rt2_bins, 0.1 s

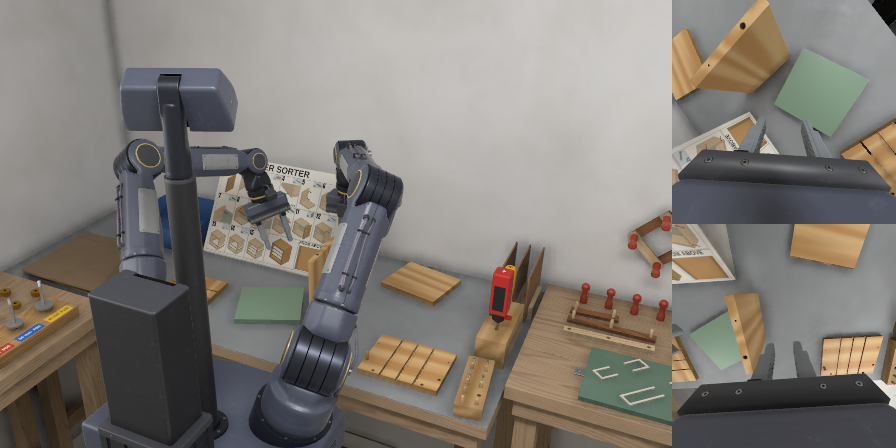R 541 -49 216, 0 0 -100, 3 -100 0, 26. L 545 160 162, 0 -33 -94, -73 65 -23, 50. Base. Camera -899 -705 1019, 81 39 -43, 43 -90 0

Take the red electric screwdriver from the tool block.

0 127 105 134 128 128 128 107 129 109 137 143 123 98 186 128 128 128
